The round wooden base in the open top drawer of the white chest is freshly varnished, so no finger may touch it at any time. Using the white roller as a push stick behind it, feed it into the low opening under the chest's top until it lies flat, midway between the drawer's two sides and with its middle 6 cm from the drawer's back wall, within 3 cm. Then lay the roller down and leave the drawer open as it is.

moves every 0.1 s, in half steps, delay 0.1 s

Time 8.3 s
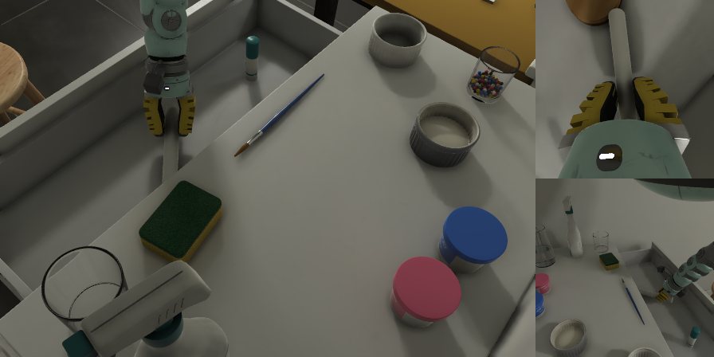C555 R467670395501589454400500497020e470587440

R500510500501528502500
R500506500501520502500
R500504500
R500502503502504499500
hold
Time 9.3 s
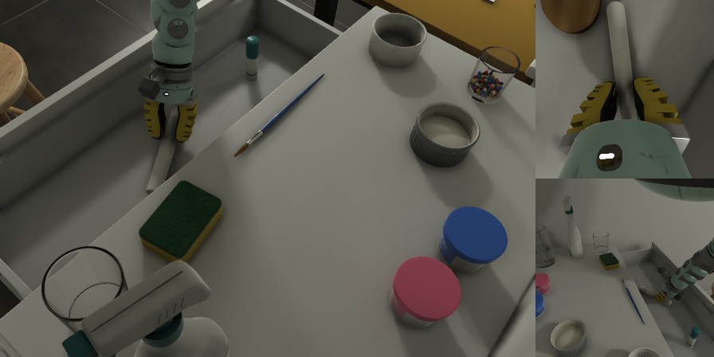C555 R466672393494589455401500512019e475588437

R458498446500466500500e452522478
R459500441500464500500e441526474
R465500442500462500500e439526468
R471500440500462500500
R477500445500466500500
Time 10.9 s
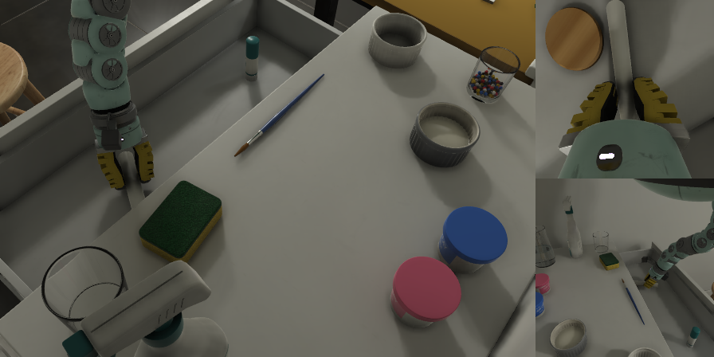C555 R453673371516589458407500463019e454598422

R527506513
R540504518
R549504523
R552504524500502500500
R552504524
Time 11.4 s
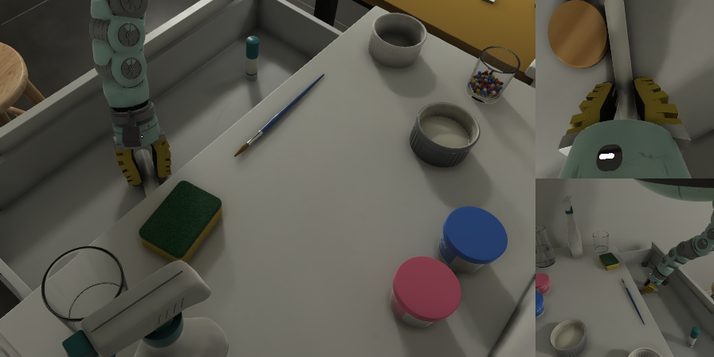C555 R461674375516589458407500463020e459597424

R551504522500504500500
R554504523
R554504523502504499500
R552504524500506500500
R553504525502508499500
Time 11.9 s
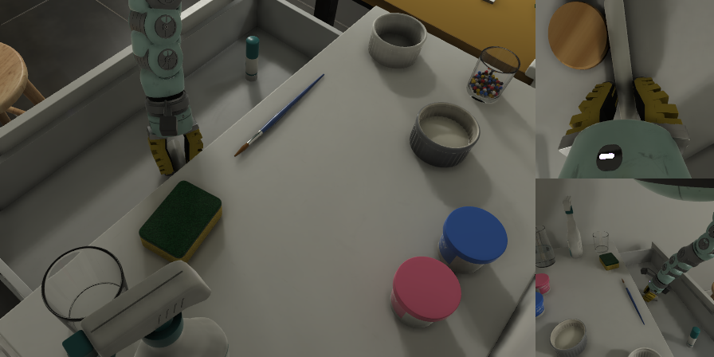C555 R473674380515589457406499466020e470594426

R549504523500506500500
R542504516500504500500
R531504512500504500500
R519504509
hold
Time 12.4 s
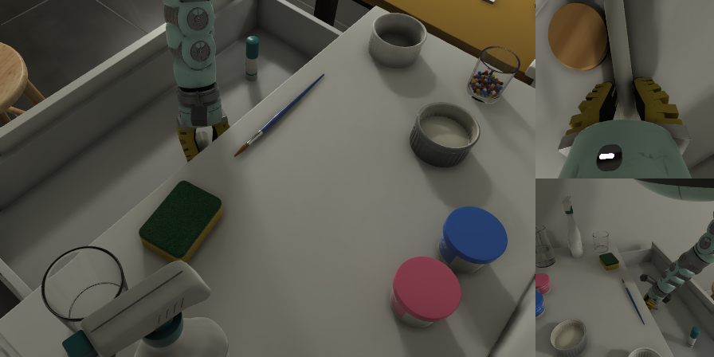C555 R484674385513589456404500471021e476591428

R499504498
hold
hold
R483498497
R469492498
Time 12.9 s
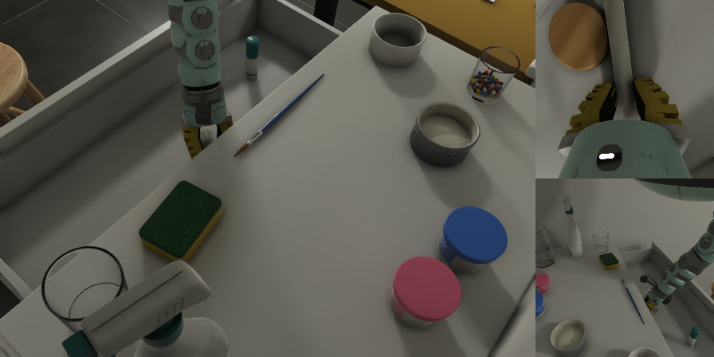C555 R485674386513589457404500472021e477591428

R458490514
R463492534
R468498544
R473502537
R481508524
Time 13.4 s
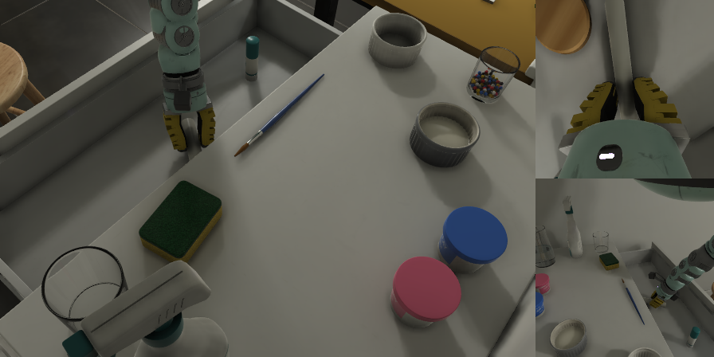C555 R476673392513589457404500472019e471590435

R486510518500500500537
R492508509
R495502504
R497502502
hold
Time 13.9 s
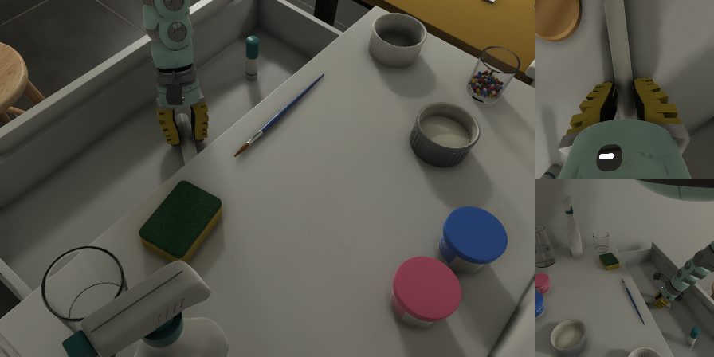C555 R473674396513589457404500472022e465591438

hold
hold
hold
hold
hold
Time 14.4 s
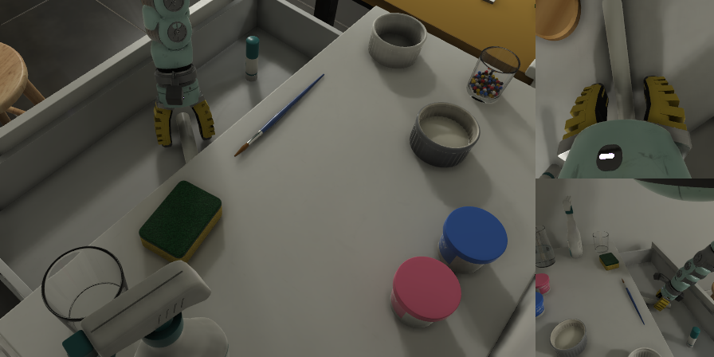C555 R473674396513589457404500472050e465592438

R498480504500500497500
R499458508504498495500e517470523
R499440516509496488500
R499432516513496483500
R498424511516494478500
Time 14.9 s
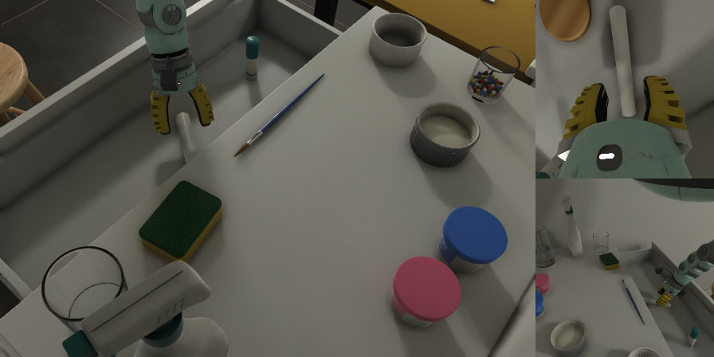C555 R473665397518590460405506470050e468586442

R498424511520492473500
R500426510522492472500
R500430507520492473500
R502440506518492477500
R505456506513494481500e365500515
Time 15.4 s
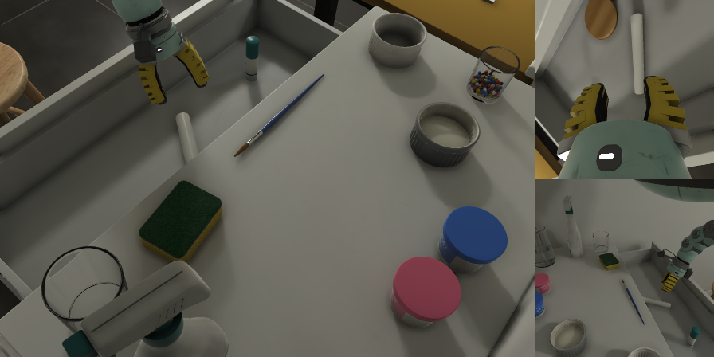C555 R472647400538590477410530468050e464578445

R506468505511496485500
R505480504507498490500
R501490502504498495500
hold
R501500502
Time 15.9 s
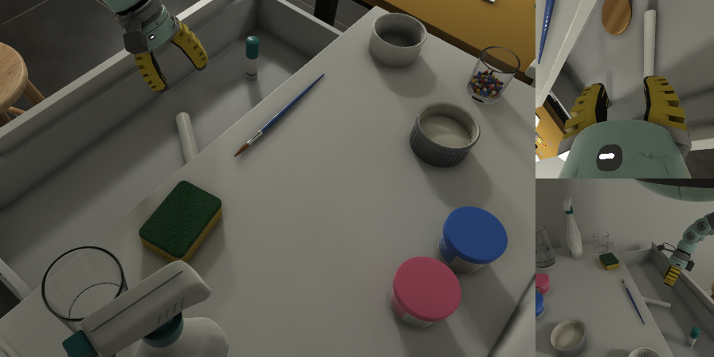C555 R472641400546587484414540468050e439578445

hold
hold
hold
hold
hold
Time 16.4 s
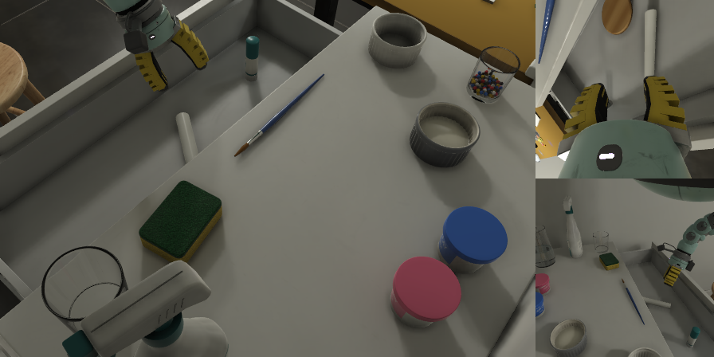C555 R472641401546587484414540468050e439578445

hold
hold
hold
hold
hold
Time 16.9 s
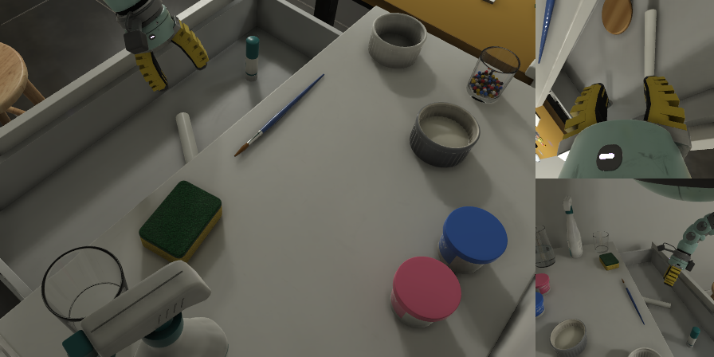C555 R472641401546587484414540468050e439578445

done
